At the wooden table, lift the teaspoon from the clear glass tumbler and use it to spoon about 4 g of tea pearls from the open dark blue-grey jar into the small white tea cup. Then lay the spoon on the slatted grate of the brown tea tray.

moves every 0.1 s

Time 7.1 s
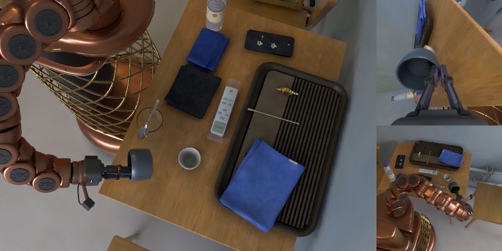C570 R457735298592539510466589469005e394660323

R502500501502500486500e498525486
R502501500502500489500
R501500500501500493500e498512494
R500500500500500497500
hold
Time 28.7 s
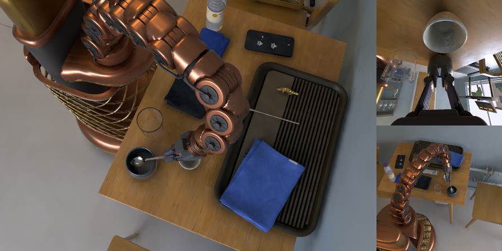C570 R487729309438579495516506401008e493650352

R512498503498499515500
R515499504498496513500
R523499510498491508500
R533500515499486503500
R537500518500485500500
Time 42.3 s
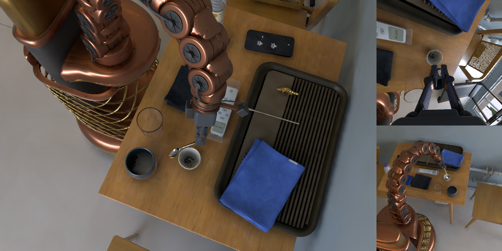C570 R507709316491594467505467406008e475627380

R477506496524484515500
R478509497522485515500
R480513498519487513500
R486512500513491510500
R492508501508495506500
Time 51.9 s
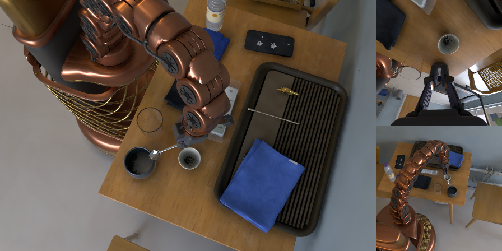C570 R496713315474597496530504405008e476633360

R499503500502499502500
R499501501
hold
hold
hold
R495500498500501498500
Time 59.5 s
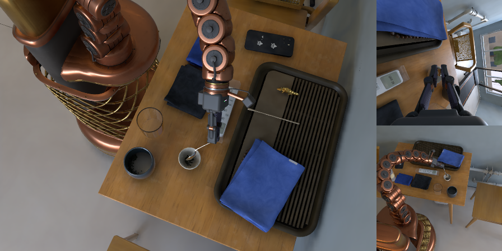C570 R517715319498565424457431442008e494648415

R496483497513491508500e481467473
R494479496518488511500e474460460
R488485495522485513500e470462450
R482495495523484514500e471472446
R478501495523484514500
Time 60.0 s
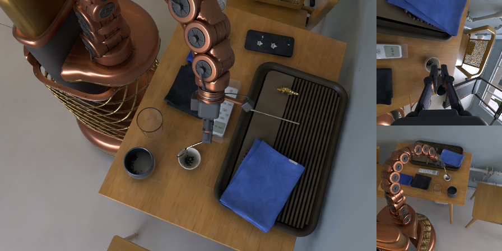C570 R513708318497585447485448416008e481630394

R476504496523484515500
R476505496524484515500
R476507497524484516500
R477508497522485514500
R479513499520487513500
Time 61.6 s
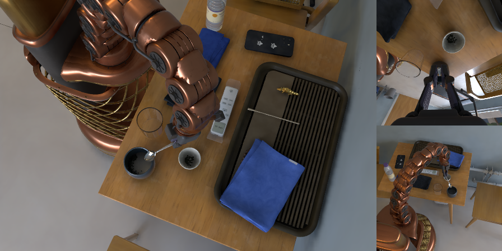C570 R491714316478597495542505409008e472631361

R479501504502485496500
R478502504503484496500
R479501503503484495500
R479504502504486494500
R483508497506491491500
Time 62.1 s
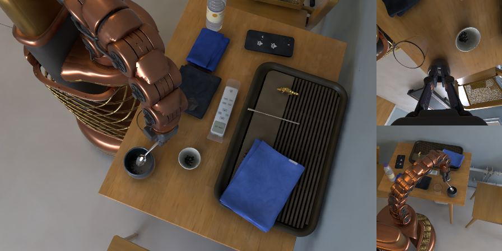C570 R479716318489599497566504425008e454629362

R487513491508497489500
R492516492508500491500
R495515496505500494500
R497513499499500500500
R498511500495500505500
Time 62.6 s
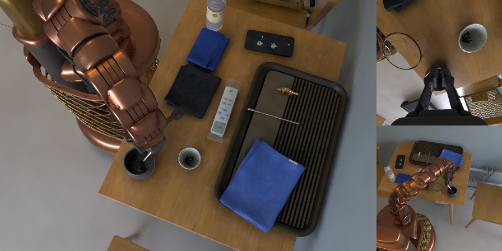C570 R476724315499600504567504426008e443635353

R499507501495500506500
R499505501497500504500
R497503498
R496502496
R496501495500500500500
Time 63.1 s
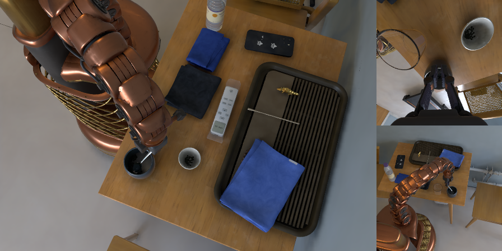C570 R475726314494600500567504425008e447634355

R497501496
R497500497
R499501499
R501502501498500502500
R503503502496500505500
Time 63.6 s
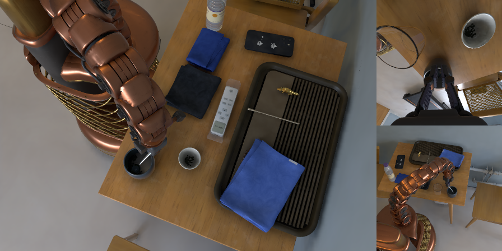C570 R474727313491600497567504425008e447634355

R505503504494500508500
R506503505492500510500
R507501506490500512500
R507500506489500513500
R508501506489500513500
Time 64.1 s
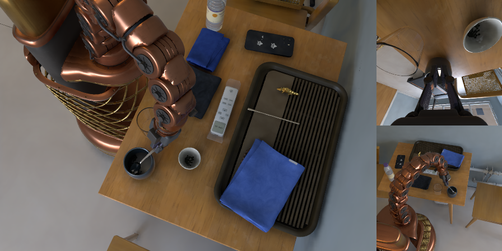C570 R478728316471594481566505425008e465633365

R508503506490500513500
R508505507490500513500
R507505507490500513500
R508502508490500513500
R509498508490500513500
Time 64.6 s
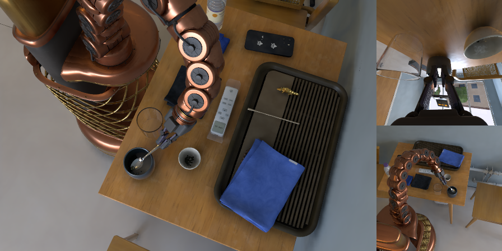C570 R482729320450579464564506424008e487640379

R513497506491501511500
R519498503493502509500
R531500502496504505500
R540501502499505502500
R543501500500505500500
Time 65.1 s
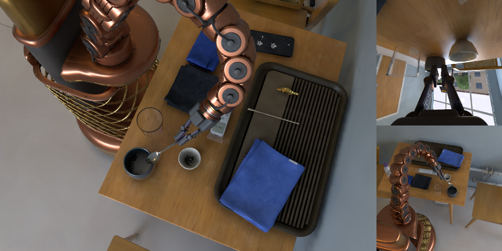C570 R495728322440570461559506420008e504649384

R543502500500505499500
R543501500500505499500
R542501500501504499500
R537501500502503497500
R530503501503502494500
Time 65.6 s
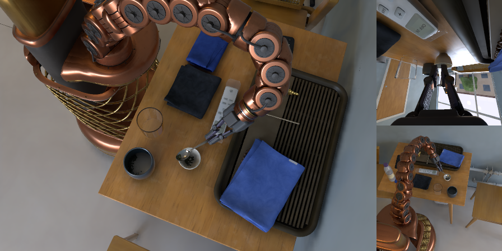C570 R518728323438571467553506415008e517657378

R520502501503501494500
R513502500503500495500
R506501499502500497500
R503500499501500498500
R502500500
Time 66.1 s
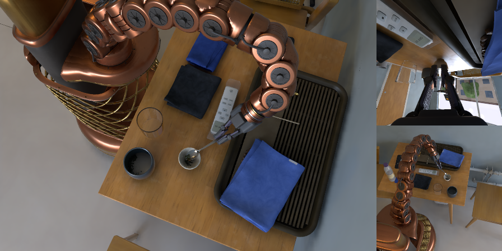C570 R524729323443577470552506415008e518657375

hold
hold
hold
hold
R500499499497501496500
R500497498494502492500
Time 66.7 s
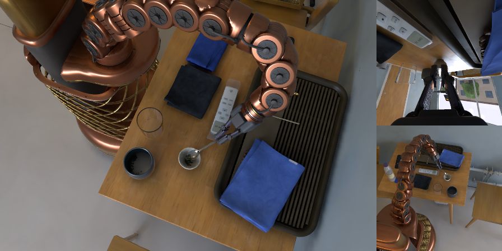C570 R525729323445578469552503415008e518656376

R500494498490504486500
R500493497486506480500
R500490497483507476500
R500490496483507474500
R497488497483509474500
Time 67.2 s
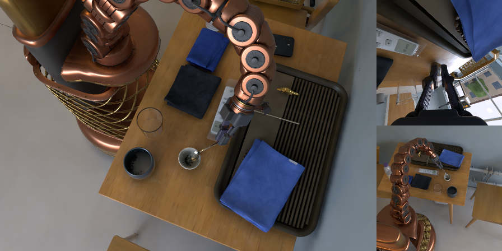C570 R525726321471583453537465414008e505645386

R494487498483512474500
R493487499483514474500
R492488499484514475500
R492488499485515476500
R492489498486517477500
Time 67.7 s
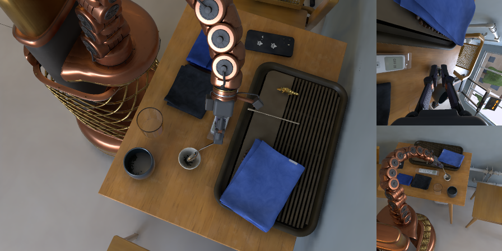C570 R521720320495574433492433426008e495643405

R491490498487517479500
R494492498489515482500
R495495499492511487500
R497497499495507492500
hold
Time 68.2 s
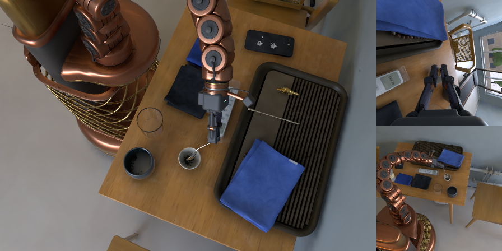C570 R518716319498563422455430445008e495650417

R500499500
R499496499503498502500
R498491498507495505500e489479485
R496483497514491508500e481466473
R493479495519487511500e474459460
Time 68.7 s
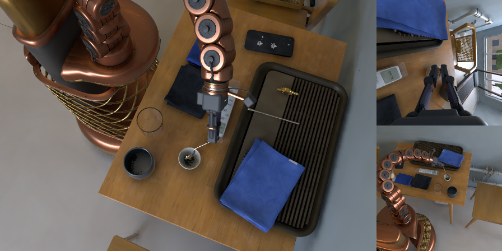C570 R517712319498570429464433435008e491642411

R487485494522485513500e470461450
R481496495523484514500
R478501496524484514500
R476504496524484515500
R475505495524484515500
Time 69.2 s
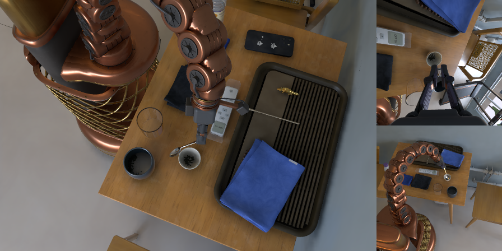C570 R508708317494593463501463407008e477627383

R475506496524484515500
R477508497522485514500
R479513498519487513500
R484512500513491510500
R491508500508495506500
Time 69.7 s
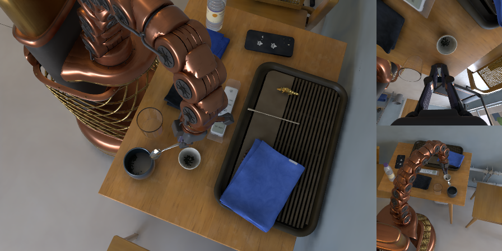C570 R496713315477597494529500404008e476631363

R496504500504497503500
R498502500
hold
hold
hold
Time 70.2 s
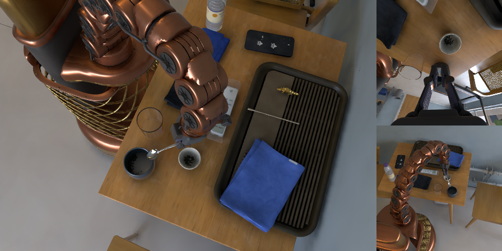C570 R495714315475597496531504405008e477633361

R494501496501503498500
R487502493501506496500
R479502488501510494500
R475503486501512492500
R474507487502511489500
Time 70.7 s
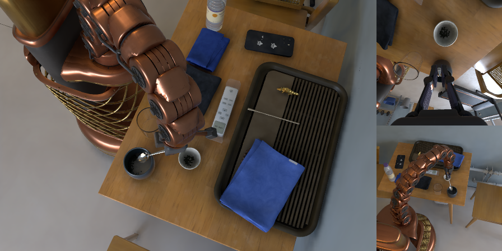C570 R487715311483599501518504402008e466632356

R476511492502508487500
R481514495501504486500
R488517498501501488500
R495515500500500495500
R498512499499500503500
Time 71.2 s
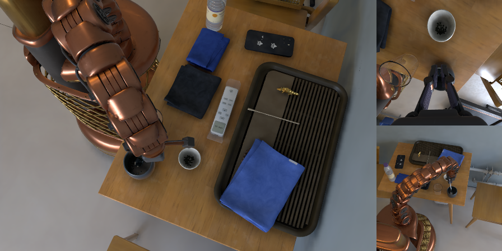C570 R479723308503600504512504401008e448634351

R499510500499500506500
R498507500500500506500
R496503500
R494502501500500501500
R494501501
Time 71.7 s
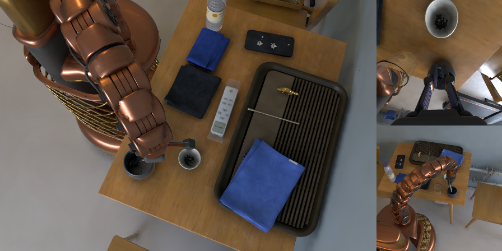C570 R476726308496600503512504401008e452635350

R496501501
R497500500
R498501500500500500500
R501502500500500503500
R504503500500500507500
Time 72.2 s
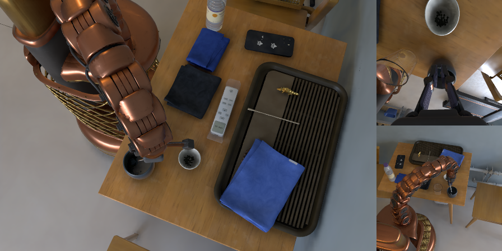C570 R476726308493600504512504401008e452635350

R507503501499500510500
R508504501499500513500
R509503500499500516500
R509501500499500517500
R510501501498500517500
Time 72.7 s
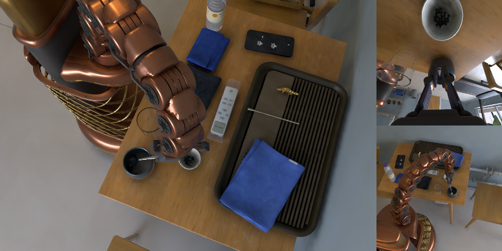C570 R480727309467594502510505401008e472639351

R511504500498500517500
R510505500499500517500
R510504499499500517500
R510503500499500517500
R512499500498499516500
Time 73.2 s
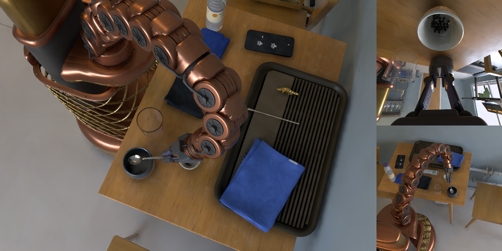C570 R485729309442581500508506401008e494650352

R515499504499496514500
R520499508499493511500
R527499512499489506500
R534500515500485502500
R536500518500483500500
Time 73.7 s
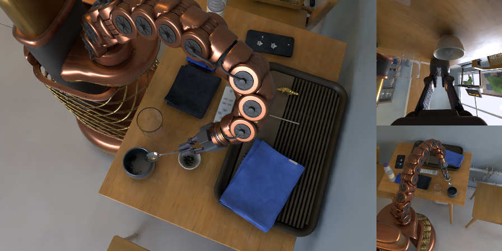C570 R500728315431571485527506404008e509657361

R536500518500483500500
R536500518500483499500
R536501517501484499500
R534500513502489496500
R530501506503494494500
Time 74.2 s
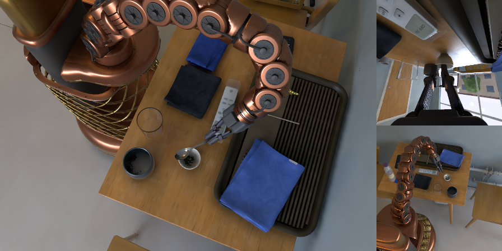C570 R517729323438572469550506414008e517657377

R521501502503497494500
R513502500503499495500
R506501499
R503501499501500498500
hold
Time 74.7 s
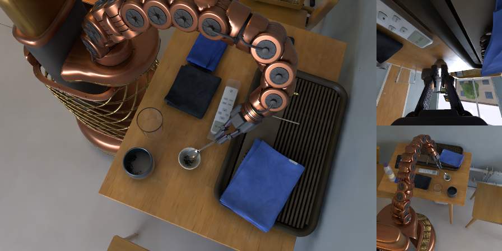C570 R524729323444578471553506415008e518657375

hold
R500500500
hold
hold
R500499499498501497500
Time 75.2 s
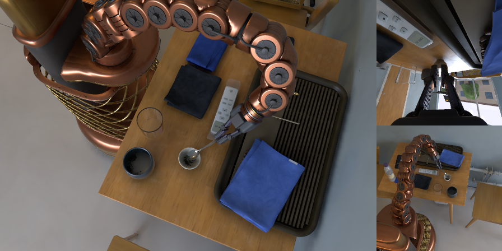C570 R524729323445578470553505415008e518657375

R500497498494503492500
R500495498490504485500
R500493497486506480500
R500489497483507476500
R500489496482508474500
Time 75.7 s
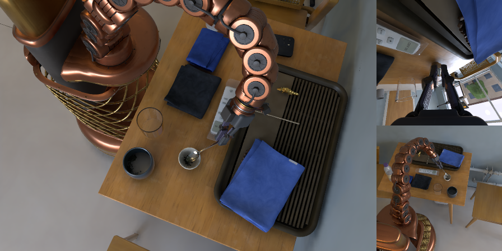C570 R524726322469584456540469413008e507647384

R497488498482510474500
R494487499483512474500
R493487499483513475500
R492488499484514475500
R492488499485515476500
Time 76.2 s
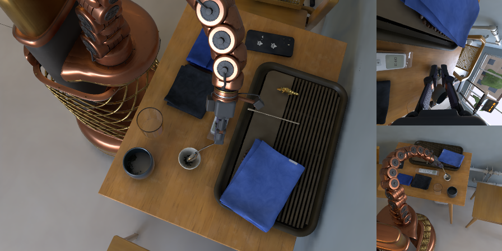C570 R521720321494576435497435424008e496643402

R492489498486517477500
R492491498487517479500
R493492498489515481500
R494494499492511487500
R497496499495507492500
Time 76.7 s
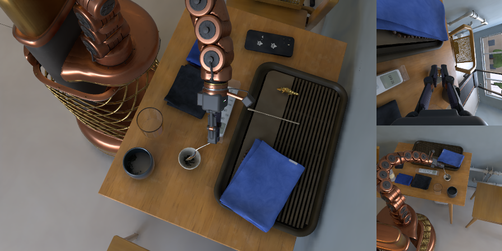C570 R518716319499564423458430442008e495650417

hold
R500500500
hold
hold
R502496502501498504500
R503491503502494508500
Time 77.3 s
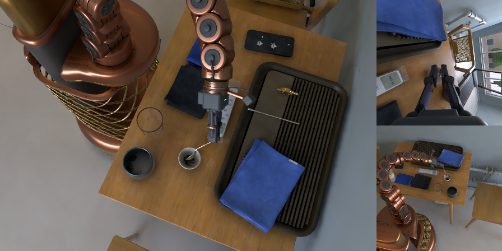C570 R518715320499563422459429443008e495650418

R504485505503490514500e495485498
R503482508505486520500e494482497
R494488513506483524500e489481499
R482497516506482525500
R477503519506482526500
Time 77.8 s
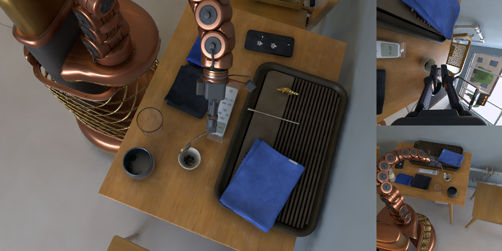C570 R515709326495568427506427432008e489641418

R475504519507482527500
R475503520507483527500
R475502520507483527500
R476503520506482527500
R474504520507482527500
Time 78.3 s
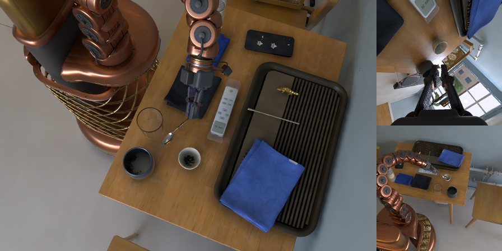C570 R503711336486571431555447435008e481636421

R468505520507483527500
R464506520507483527500
R461507520507482526500
R460508520507483526500
R465509517506486522500
